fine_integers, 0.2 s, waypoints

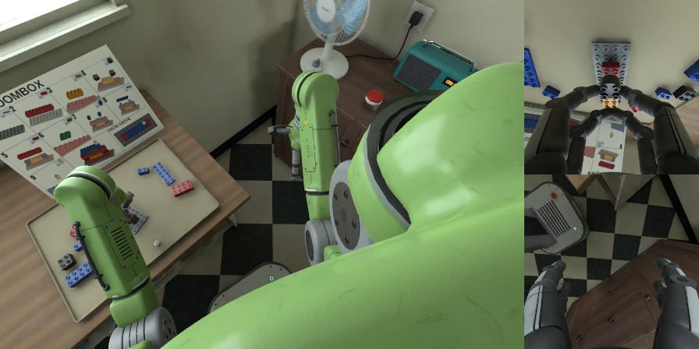R 360 -331 917, 3 1 -100, 89 -45 2, 126, tips 18 -74 147, 18 74 147, -18 74 147, -18 -74 147. L 505 192 885, 34 19 -92, -48 87 0, 25, tips 18 18 146, 18 -23 146, -18 -4 145, -18 5 145. Base. Camera 86 -35 1538, 39 -25 -89, -54 -84 0
35956,-33076,91693,26659,16485,561,12610,1842,-7382,14668,1842,7364,14674,-1842,7364,14674,-1842,-7364,14674,50488,19205,88475,-6864,26606,1434,2491,1807,1781,14599,1842,-2309,14606,-1842,-418,14499,-1842,527,14506,0,0,0

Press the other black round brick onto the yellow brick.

35979,-33082,91680,26651,16481,571,12610,1842,-7381,14669,1842,7362,14675,-1842,7362,14675,-1842,-7362,14675,50652,19249,87822,-6492,26571,1360,1019,1893,-744,13347,2042,1587,12606,-1842,2827,12132,-1842,-2739,12219,-6,11,-1
